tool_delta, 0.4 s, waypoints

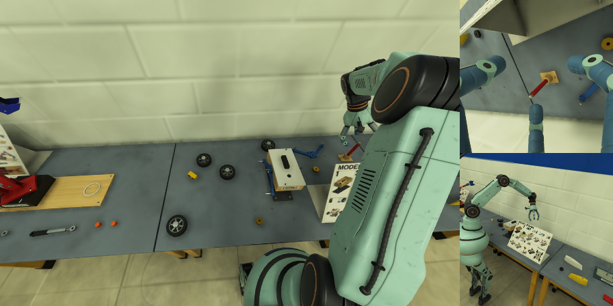R 539 473 454, 46 86 -24, -50 47 73, 72, tips 0 -44 146, 38 22 147, -38 22 147. Base. Camera 767, 0 78 62, 100 0 0

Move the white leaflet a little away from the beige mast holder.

R464438520508538539501t500500500i500500500m500500500 B500500500
